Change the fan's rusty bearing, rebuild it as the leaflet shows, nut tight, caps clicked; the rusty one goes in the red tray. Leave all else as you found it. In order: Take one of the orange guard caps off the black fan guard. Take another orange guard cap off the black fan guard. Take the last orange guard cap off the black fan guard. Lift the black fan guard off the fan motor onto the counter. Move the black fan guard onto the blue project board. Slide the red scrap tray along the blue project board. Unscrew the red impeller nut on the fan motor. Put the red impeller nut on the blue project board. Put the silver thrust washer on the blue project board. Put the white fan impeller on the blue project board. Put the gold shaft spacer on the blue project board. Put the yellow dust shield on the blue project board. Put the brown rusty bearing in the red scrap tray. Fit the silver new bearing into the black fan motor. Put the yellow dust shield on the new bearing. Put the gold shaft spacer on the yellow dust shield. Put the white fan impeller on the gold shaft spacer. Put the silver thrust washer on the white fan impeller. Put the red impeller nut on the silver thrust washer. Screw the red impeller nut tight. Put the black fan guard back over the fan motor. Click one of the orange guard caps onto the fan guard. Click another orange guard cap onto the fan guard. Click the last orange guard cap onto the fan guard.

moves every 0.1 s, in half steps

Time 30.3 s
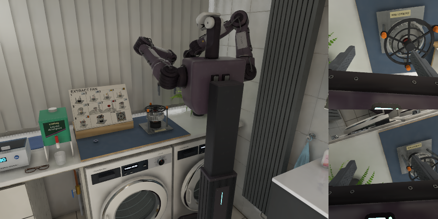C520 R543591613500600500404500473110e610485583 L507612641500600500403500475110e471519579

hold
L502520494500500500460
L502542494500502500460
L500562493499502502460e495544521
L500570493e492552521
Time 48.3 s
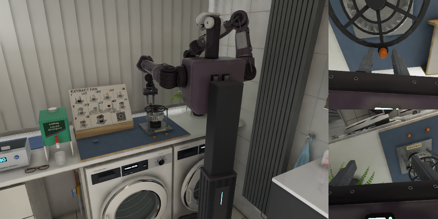C520 R543591613500600500404500473110e610484583 L474637662500600500403500475034e472546589

hold
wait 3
L502498494
hold
hold
hold
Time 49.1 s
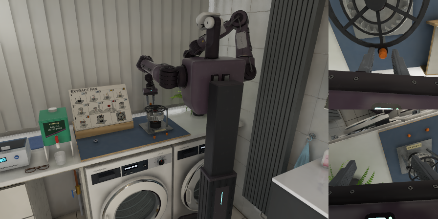C520 R543591613500600500404500473110e610484583 L474637662500600500403500475034e472546589

L502498497499500502466
hold
hold
hold
hold
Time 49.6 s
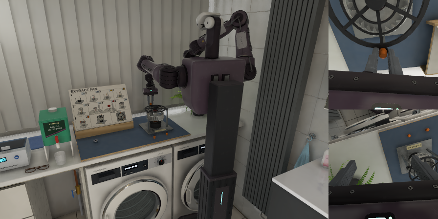C520 R543591613500600500404500473110e610484583 L474637662500600499403499475015e473546590

hold
L502486494
L502466494
L503456495
L503468495
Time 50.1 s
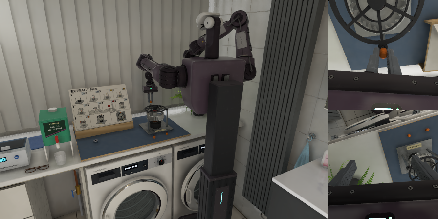C520 R543591614500600500404500473110e610484583 L474633662499600500403499475015e472543589

L502482497
hold
hold
hold
hold
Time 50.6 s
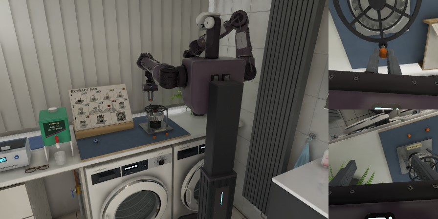C520 R543591614500600500404500473110e610484583 L474630662499600499403499475015e473543589

L512498467
L521498436e441480458
L528494412
L534492397e436480442
L539496393e446476442
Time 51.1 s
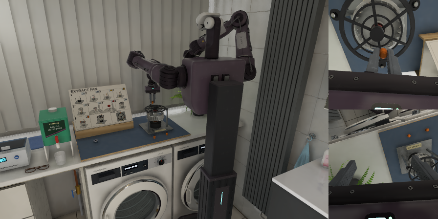C520 R543590613500600500404500473110e611485583 L480629644499600500403499475015e457538577

L539504393e456488449
L538512395e459500451
L538524399
L532546410
L528568422
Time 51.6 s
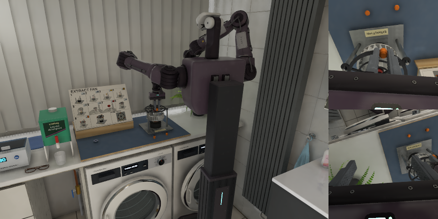C520 R543591613500600500404500473110e610485583 L488633619499600500403499475015e446539564

L522586442
L516598460
L510606475
L506606485e504566512
L504596491503502500500e505572506
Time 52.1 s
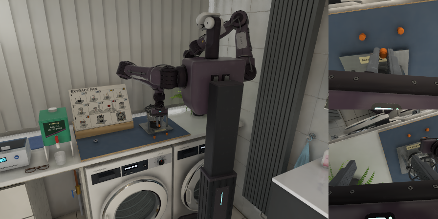C520 R543591613500600500404500473110e610485583 L492660607499600499403499475015e446554566

L502580494e508566503
L501562496e510542507
L501544498
L503522500
hold
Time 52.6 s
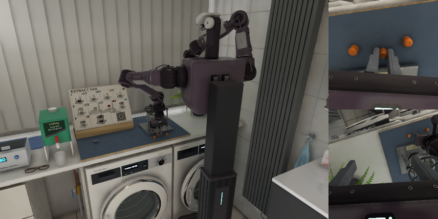C520 R543591613500600500404500473110e610485583 L492678606500600500403500475015e447564567

hold
L504500498500500500531
hold
hold
hold
L503500500
